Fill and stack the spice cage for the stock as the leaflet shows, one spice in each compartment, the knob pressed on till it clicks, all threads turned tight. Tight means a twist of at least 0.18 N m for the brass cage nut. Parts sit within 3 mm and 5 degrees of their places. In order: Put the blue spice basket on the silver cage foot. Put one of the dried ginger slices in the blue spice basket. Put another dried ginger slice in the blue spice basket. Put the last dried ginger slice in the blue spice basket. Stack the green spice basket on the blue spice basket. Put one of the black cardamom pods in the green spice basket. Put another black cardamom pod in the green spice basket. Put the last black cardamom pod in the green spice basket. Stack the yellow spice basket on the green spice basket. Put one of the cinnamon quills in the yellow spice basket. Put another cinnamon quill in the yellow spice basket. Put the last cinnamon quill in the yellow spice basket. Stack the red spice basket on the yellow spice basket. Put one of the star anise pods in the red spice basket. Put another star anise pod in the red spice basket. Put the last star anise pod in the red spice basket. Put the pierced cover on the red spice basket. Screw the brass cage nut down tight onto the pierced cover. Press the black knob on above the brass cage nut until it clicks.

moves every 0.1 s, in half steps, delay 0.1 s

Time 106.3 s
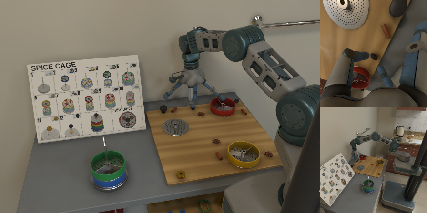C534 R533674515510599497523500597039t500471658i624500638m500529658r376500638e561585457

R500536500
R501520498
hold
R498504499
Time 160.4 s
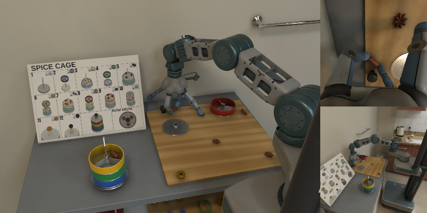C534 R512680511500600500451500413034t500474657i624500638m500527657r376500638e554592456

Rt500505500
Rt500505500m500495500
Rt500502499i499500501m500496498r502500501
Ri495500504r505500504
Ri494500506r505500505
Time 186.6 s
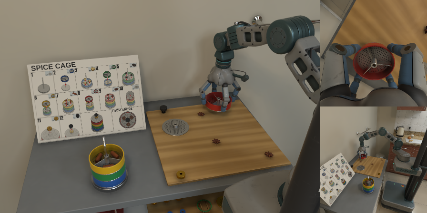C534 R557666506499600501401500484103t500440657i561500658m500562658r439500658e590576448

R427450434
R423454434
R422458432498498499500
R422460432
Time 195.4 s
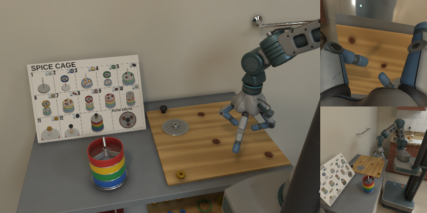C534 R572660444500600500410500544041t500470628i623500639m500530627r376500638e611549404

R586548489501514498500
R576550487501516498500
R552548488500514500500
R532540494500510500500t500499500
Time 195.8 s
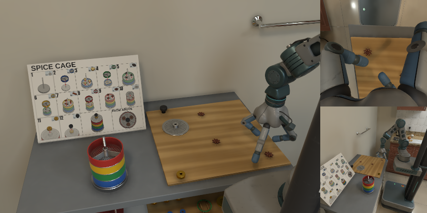C534 R590670442500600500415500553039t500471628i624500638m500529627r375500638e616550403

R514524496
hold
hold
hold
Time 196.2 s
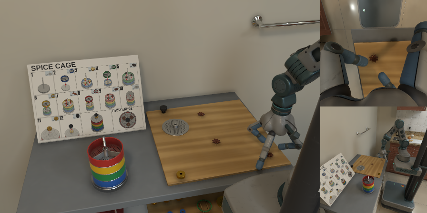C534 R595676441500600500418500557040t500470628i624500638m500529627r375500638e615551406

R499516502
R499534502500498500500
R500542500
R500542500
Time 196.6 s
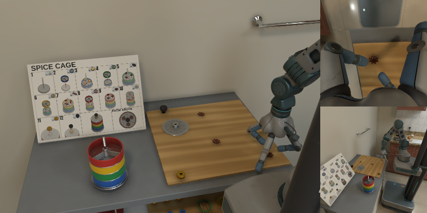C534 R595681441500600500417500556040t500470628i624500638m500529627r375500638e613554410

R500536500
R498528499e489520515
R498514499
R501504498
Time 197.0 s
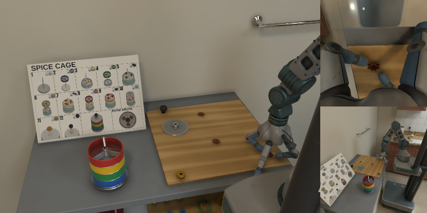C534 R594688441500600500417500556040t500470628i624500638m500529627r375500638e610558414

hold
hold
Rt500505500m500495500
hold
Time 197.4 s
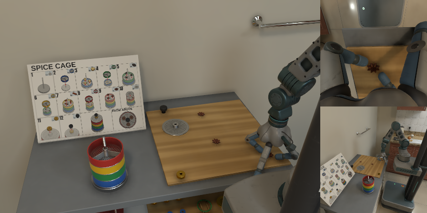C534 R594688441500600500417500556040t500470628i624500638m500529627r375500638e610558414

Rt500505500m500495500
Rt500505500m500495500
Rt500505500m500495500
Rt500505500m500495500
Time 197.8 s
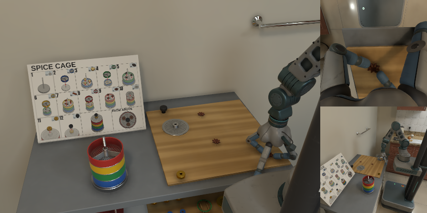C534 R594688441500600500417500556026t500478628i624500638m500523627r375500638e610558414

Rt500500499m500499500
Rt500501498i498500502m500498498r502500502
Ri494500505m500497497r506500505
Ri493500506r507500506
Rt500502500i493500506r507500506
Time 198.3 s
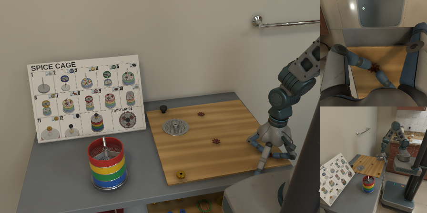C534 R594688441500600500417500556021t500480626i621500641m500520626r380500642e610558414

Ri493500505r507500505
Ri493500505r507500505
R501498503i493500505r506500505
R501482503i493500505m500498499r507500505
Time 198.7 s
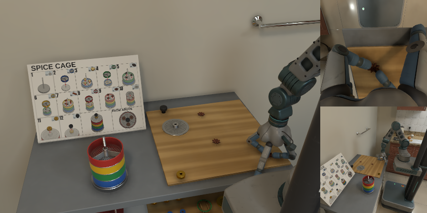C534 R594687441500600499417500556020t500480627i619500643m500520626r387500647e611557414

R497462501i493500505
R489448496t500502499i493500505r501500500
R474442496500498500500i493500505r500500499
R449442494500496500500i493500504r501500500
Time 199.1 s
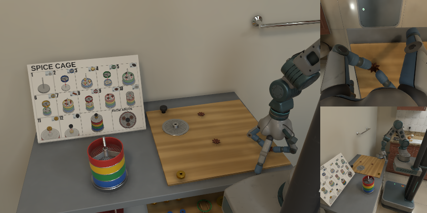C534 R593679441500600500417500556020t500480627i610500649m500520626r392500651e613554409

R427442490500494500500i494500504m500497499r505500503
R411446487i495500502r505500503
R405450487498496499500
R403456487498496499500
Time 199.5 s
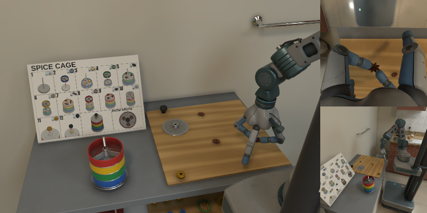C534 R574665438500600500415500553020t500481627i602500653m500520627r397500653e611549403

R401460486500494500500
R399462485
R399464485500496500500e456508511
R399466485500496500500e452512511
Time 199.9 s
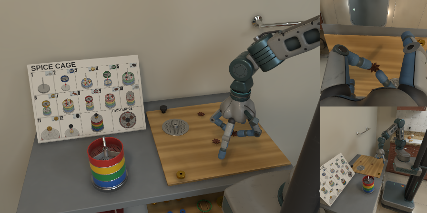C534 R556658436500600500414500551020t500481627i602500653m500520627r397500653e605549404

R399468485500496500500
R397470487499496502500
R399472487499496502500
R399472485500496500500
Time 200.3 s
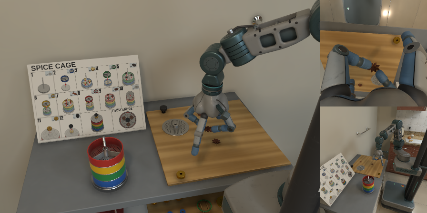C534 R534651433500600500412500548020t500481627i602500653m500520627r397500653e594551407

R398474485500496500500
R396476484500496500500
R398478485499496502500
R397480487499496502500
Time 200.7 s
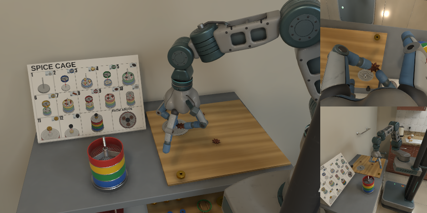C534 R509645429500600500411501545020t500481627i602500653m500520627r397500653e574555412

R395484486502496501500
R394488484502494501500e415532503
R394492484e414538505
R397498487499496502500e412540504
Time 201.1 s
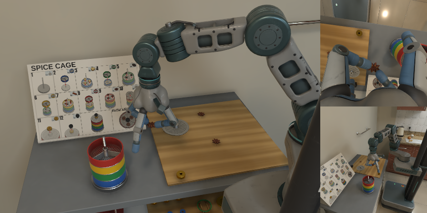C534 R486642426501600500409501542020t500481627i602500653m500520627r397500653e555562413

R397506487499494502500
R404522485
R414536486501496503500
R440550490501496503500m500496497
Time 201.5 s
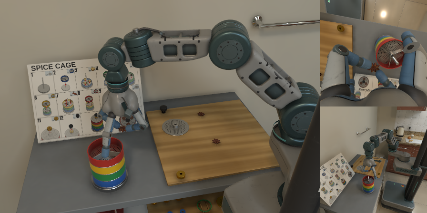C534 R468645423501600499408501540020t500481627i602500653m500520627r397500653e540568414

R466558495501496503500
R487554500
R497542501
R502522501
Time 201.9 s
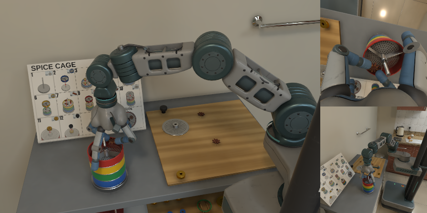C534 R461657422500600500407500538020t500481627i602500653m500520627r397500653e531576413

R502506501
R502500501500500500500
hold
Rm500497498
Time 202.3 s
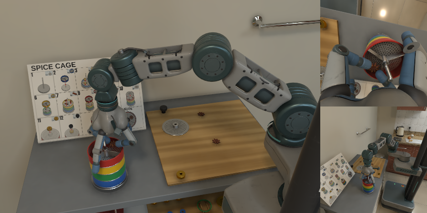C534 R461658422500600500407500538020t500481627i602500653m500520627r397500653e531576413

Rt500501500m500499499
Rt500499500m500501500
Rt500496500m500504500
Rt500494500m500506500
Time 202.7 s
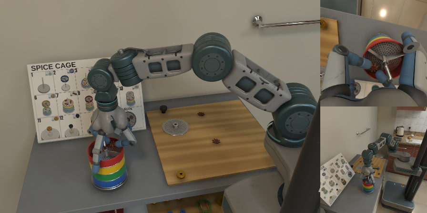C534 R461658422500600500407500538023t500479628i602500653m500521627r397500653e531576413

Ri510500494r490500494
Ri515500491r486500491
Rr486500490
Rt500499500i509500494r488500491
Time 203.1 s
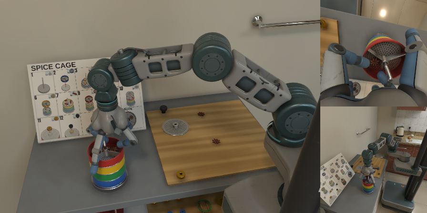C534 R461658422500600500407500538031t500475627i612500647m500525627r387500647e531576413

Ri508500494r492500493
Ri507500494r494500495
Ri505500495
Ri503500497
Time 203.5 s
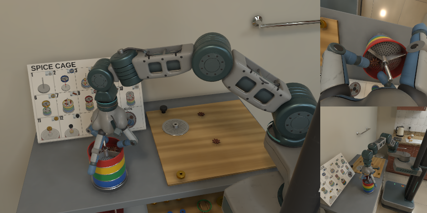C534 R461658422500600500407500538032t500474627i622500640m500526627r377500639e531576413

R500496500
R503476503500498500500
R509454509500494500500
R523444525500492500500
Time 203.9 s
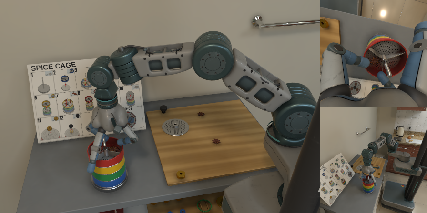C534 R462653423500600500407500536032t500474627i624500638m500526627r376500638e532574413

R539448540500490500500t500496500m500504500
R555460556500488500500e549478523
R566474566500486500500e556484527
R571488572500486500500
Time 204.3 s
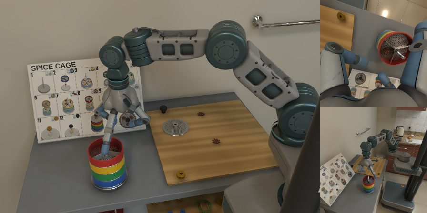C534 R473644434500600500404500528040t500470628i624500638m500529628r376500638e543569418

R573498573500486500500
R573506573501486498500
R573510573501488498500
R570514574500488500500
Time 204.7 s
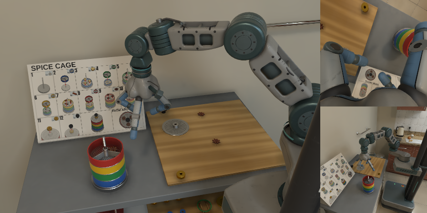C534 R486644448500600500402500518040t500470628i624500638m500530628r376500638e552566422

R571516572500488500500
R571520572500488500500
R571524572501488498500e537512527
R571526572501488498500
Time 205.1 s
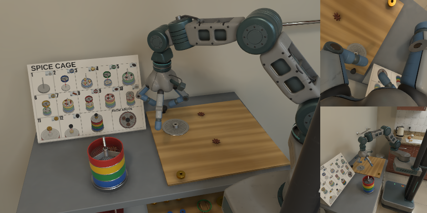C534 R502648463499600500400499509040t500470628i624500638m500530628r376500638e562565428

R569526571500490500500
R569530571500490500500
R568532569500488500500
R570534570500488500500
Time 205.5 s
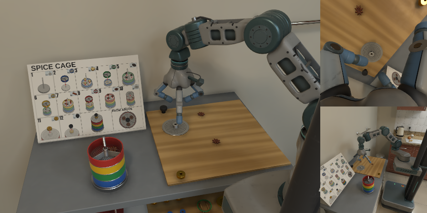C534 R517655479500600500400500500041t500470628i624500638m500530628r376500638e569568434

R568536569500488500500
R566540568502488501500
R563544565502488501500
R560550560502488501500
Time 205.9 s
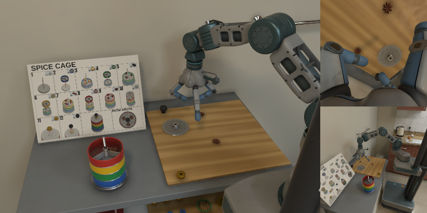C534 R533664495500600500401500489041t500470628i624500638m500530628r376500638e576573444

R551554551500488500500
R535550535501490498500e509536522
R519542519503492499500
R506524508
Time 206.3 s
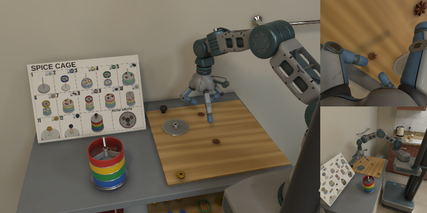C534 R541675503500600499402500481041t500470628i624500638m500530628r376500638e578581449

R501508503
hold
hold
R502516501500506500500
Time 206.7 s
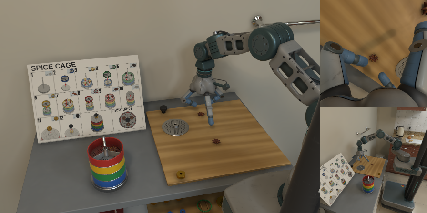C534 R541676504500600500402500481041t500470628i624500638m500530628r376500638e578581449

R503534499500508500500
R501544498500508500500
R501544498
R500538500
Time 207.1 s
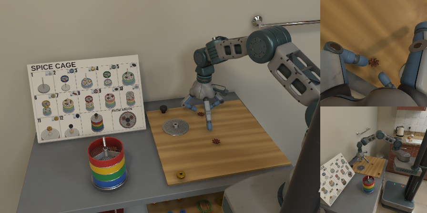C534 R541683504500600500401500486041t500470628i624500638m500530628r376500638e577584451

R500530500
R500518500i499500501
Ri499500502
Ri495500505
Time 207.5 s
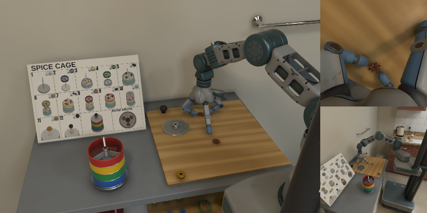C534 R541688504500600498401500486041t500470628i628500634m500530628r376500638e576587453

Ri497500503
Rt500505500i495500505m500495500
Ri496500504
Rt500505500m500495500
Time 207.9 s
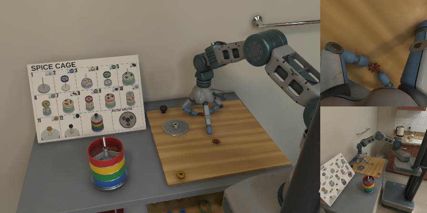C534 R541688504500600498401500486034t500474628i628500634m500526628r376500638e576587453

Rt500505500m500495500
Rt500505500m500495500
Rt500505500m500495500
Rt500505500m500495500
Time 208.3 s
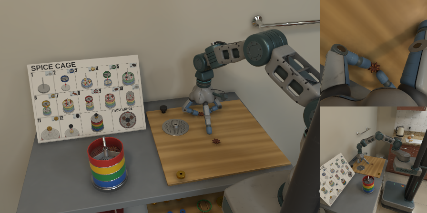C534 R541688504500600498401500486024t500479628i628500634m500522628r376500638e576587453

Rt500501498i495500505m500499498r501500501
Rt500501497i494500506m500497496r504500504
Rr507500506
Rt500502500i493500506m500497499r507500506
Ri493500507r507500506
Ri494500506
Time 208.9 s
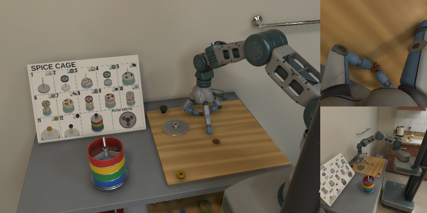C534 R541687504500600499401500486020t500481627i628500634m500520626r378500640e576587453

Rr507500506
Ri493500507
R499504497m500497498
R499488497r508500506
R499468497
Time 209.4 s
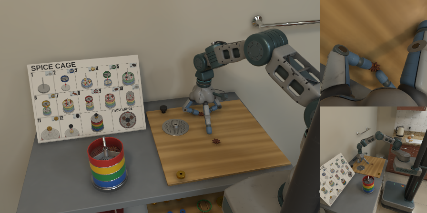C534 R541687504500600499401500486020t500481627i627500636m500520627r381500642e577586452

R492450493502496501500t500502498i493500507r506500505
R482438484502490501500i492500506r507500505
R463434466500484500500i492500506
R447436451500482500500i493500505r502500501
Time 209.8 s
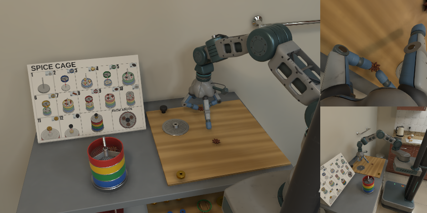C534 R538676501500600500402500481020t500481627i617500645m500520627r390500649e577578447

R436440441500482500500i493500505e479474463
R432444437498484499500i493500505r501500500
R430450437498486499500i493500504r503500502
R429454436500484500500i496500502r504500502
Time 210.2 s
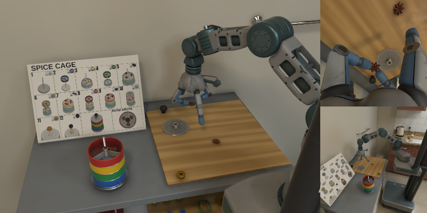C534 R525663488500600500405500469020t500481627i608500650m500520627r392500650e572572439

R429456434500484500500
R429458434498484499500i497500502r503500501
R427460434498486499500r503500501
R425462435500486500500
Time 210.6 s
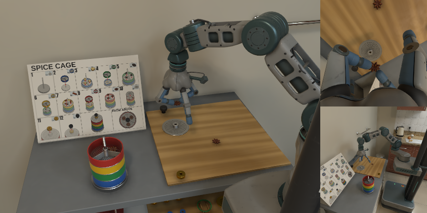C534 R509654474500600500409500458020t500481627i604500653m500520627r396500652e565568433

R425464433500484500500
R426466431498484499500
R426466431498484499500e457506477
R425468433500484500500
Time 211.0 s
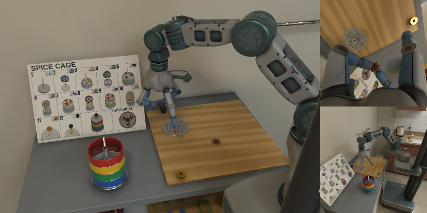C534 R493646460500600500414500448020t500481627i603500654m500520627r398500653e555568427

R425472433500484500500
R424474430500484500500
R424476430500484500500
R423480428500484500500
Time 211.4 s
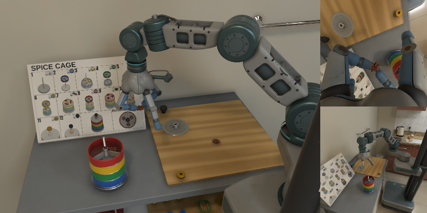C534 R477640445500600500421500438020t500481627i603500654m500520627r398500653e544569421

R422486430500484500500
R422492430500484500500
R424502430499482502500
R427516434499480502500
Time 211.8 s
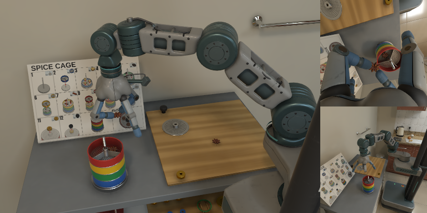C534 R462637432501600500428500430020t500481627i603500654m500520627r398500653e533571416

R442534447500482500500e448538474
R458550461500486500500e462536481
R477564480501490503500e483528488
R492570493501494503500
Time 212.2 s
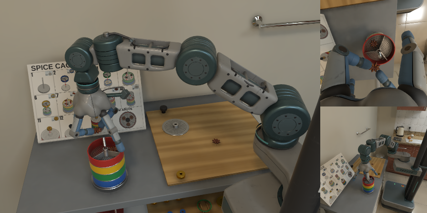C534 R450644420501600500438500422020t500481627i603500654m500520627r398500653e521578411

R500560500
R500542500
R501522498
hold
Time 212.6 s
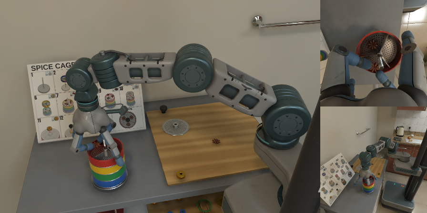C534 R448656419500600500440500420020t500481627i603500654m500520627r398500653e519582410

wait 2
Rt500501499m500497498
Rt500501500m500499500
Rt500499500m500501500
Rt500497500m500504500
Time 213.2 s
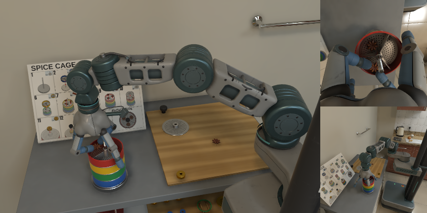C534 R448657419500600500440500420020t500481627i603500654m500520627r398500653e520583411

Rt500494500m500506500
hold
Rm500502500
Rm500501500
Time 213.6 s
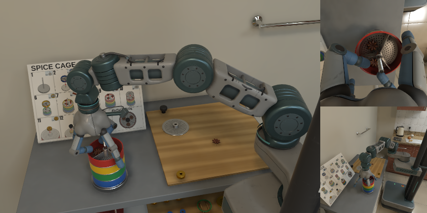C534 R448657419500600500440500420030t500476627i603500654m500525627r398500653e520583411

hold
hold
R500474500
R502448501500502500500
R513432504500508500500i510500494r490500494
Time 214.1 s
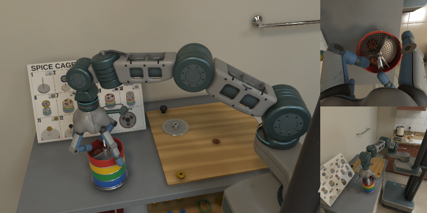C534 R449652419500600500439500421032t500475627i603500654m500526627r398500653e520580410

R530434512500514500500t500496500i514500491m500504500r484500490
R554446522500520500500i516500488
R575460529498522499500i512500490r490500493
R590478534498524499500i508500493r492500494e581466523
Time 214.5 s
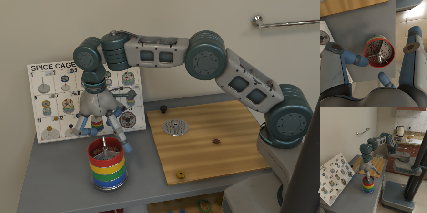C534 R459640423499600500429500429039t500471627i619500643m500529627r383500644e531572413

R595492538500524500500i505500496r494500495e587474518
R599504539501524498500r496500496
R599512539499522497500
R597518539499522497500
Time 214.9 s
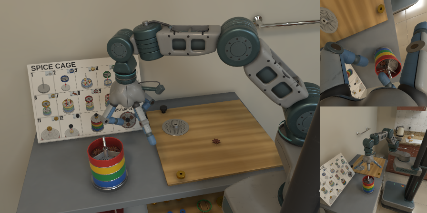C534 R480641431499600501418500443040t500471628i624500638m500529627r377500639e550566416

R597520539498522499500
R597524539498520499500
R597528539498520499500
R595530538501520498500
